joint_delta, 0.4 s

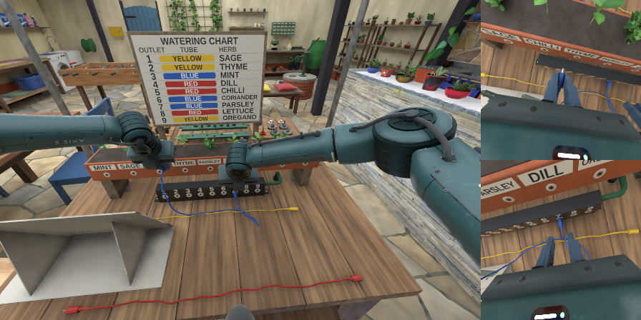R joints 97 7 -116 79 69 -56 79, 588 11 150, 51 5 -86, 9 -100 0, 25. L joints 108 43 -119 94 -105 57 -117, 599 244 218, 50 5 -86, 9 -100 -1, 13. Torso joints 487. Base. Head 0 35. Camera 117 0 582, 82 0 -58, 0 -100 0

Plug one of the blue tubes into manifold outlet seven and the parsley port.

R564611507634510477498500 L487424517479498522555487 T499 B500500500
